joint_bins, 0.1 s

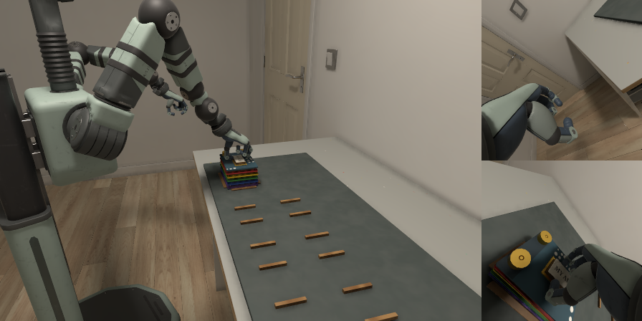R joints 150 3 21 126 34 5 31, 477 -191 83, -2 0 -100, 91 -41 -2, 18, tips 13 18 91, 14 59 92, 5 38 52, -8 36 47. L joints 148 56 37 117 49 0 -44, 501 279 136, 0 0 -100, -99 17 -1, 15, tips 14 -20 91, 14 -59 92, 5 -36 62, -8 -34 55. Torso joints 629. Base. Camera -69 -931 469, 55 74 -39, 79 -61 -2

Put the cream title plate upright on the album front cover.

128 128 128 128 128 128 128 78 128 127 128 128 130 128 128 128 128 128 128 128 128 128 128 128 128 128 128 49 128 128 128 128 128 128 128 128 128 128 128 128 128 128 128 128
